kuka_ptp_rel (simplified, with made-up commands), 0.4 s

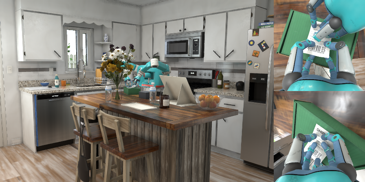R joints 108 36 -106 93 -53 39 15, 459 11 1023, 1 46 -89, -71 -62 -33, 21, tips 0 -19 123, 16 0 122, 0 16 122, -18 0 123. L joints 104 35 -92 126 -119 75 64, 398 26 1038, 55 -13 -82, 43 -81 41, 35, tips 0 25 123, 24 0 123, 0 -24 123, -25 0 123. Torso joints 489. Base. Camera 2560 2239 1340, -70 -70 -12, -71 71 0

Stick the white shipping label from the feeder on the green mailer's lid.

R: GRIP(32.2)
R: SET_index({index_x 2.0, index_y 0.0, index_z 0.2})
R: SET_middle({middle_x 0.0, middle_y 2.0, middle_z 0.2})
L: PTP_REL {A1 0.09, A2 0.10, A3 0.18, A4 -0.12, A5 1.10, A6 -0.05, A7 -0.59}
L: GRIP(36.2)
L: SET_middle({middle_x 0.0, middle_y -0.5, middle_z -1.2})
